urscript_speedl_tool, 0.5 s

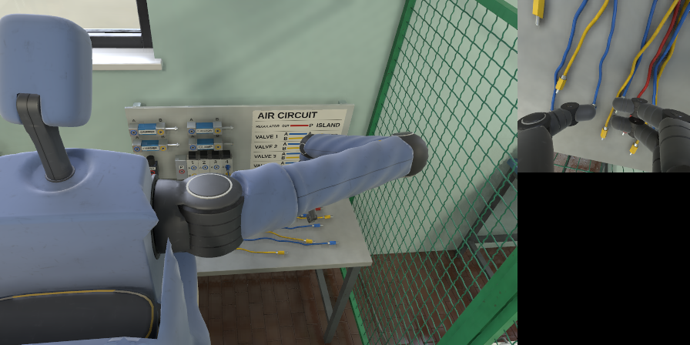R 264 1224 1088, 13 99 1, -29 3 96, 23, tips 0 -23 159, 15 22 160, -15 22 160. Base. Camera 1289, 3 68 74, 100 -5 0

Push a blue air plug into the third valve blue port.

speedl(in_tool([-0.057, -0.042, 0.029, 0.00, 0.00, 0.22]), a=5)
rq_move(216)
set_thumb([0.000, 0.000, 0.000])
set_index([0.000, 0.000, 0.000])
set_middle([0.000, 0.000, 0.000])
set_base([0.000, 0.000, 0.000])
